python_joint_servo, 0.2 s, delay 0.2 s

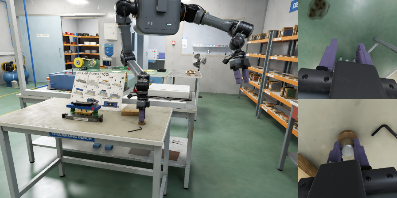R joints -13 -6 -12 86 29 -72 -81, 321 -167 38, 0 0 -100, 90 -44 0, 27. L joints 56 51 -65 92 -75 -35 126, 546 337 301, 29 11 -95, 11 -99 -8, 42. Torso joints 690. Base. Camera 1404 -406 463, -93 24 -26, 24 97 2
right.servo_j([-0.228, -0.104, -0.201, 1.496, 0.499, -1.258, -1.417])
right.gripper.move(0.027)
left.servo_j([0.980, 0.889, -1.142, 1.603, -1.316, -0.617, 2.196])
left.gripper.move(0.042)
torso.move(0.690)
base.move(0.000, 0.000, 0.000)

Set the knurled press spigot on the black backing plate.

right.servo_j([-0.270, 0.047, -0.342, 1.775, 0.624, -1.490, -1.385])
right.gripper.move(0.000)
left.servo_j([0.980, 0.889, -1.142, 1.603, -1.316, -0.617, 2.197])
